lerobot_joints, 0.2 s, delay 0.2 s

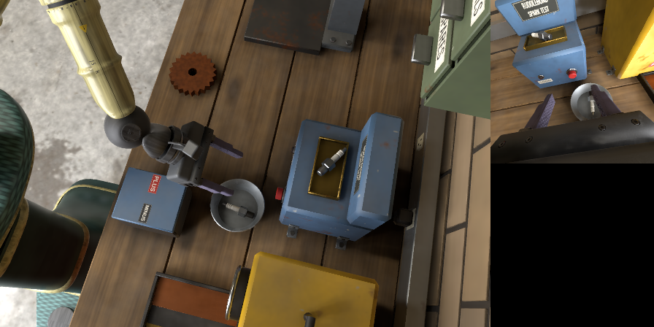R joints 38 50 -56 129 -29 -41 -120, 129 -545 147, 1 -78 -62, -100 -1 -1, 70. Torso joints 761. Camera -105 -644 938, 31 9 -95, 24 -97 -2
{"j1.pos": 37.6, "j2.pos": 49.9, "j3.pos": -56.4, "j4.pos": 128.7, "j5.pos": -29.5, "j6.pos": -40.7, "j7.pos": -120.2, "grip.pos": 63, "t1.pos": 760.9}

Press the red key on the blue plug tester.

{"done": true}
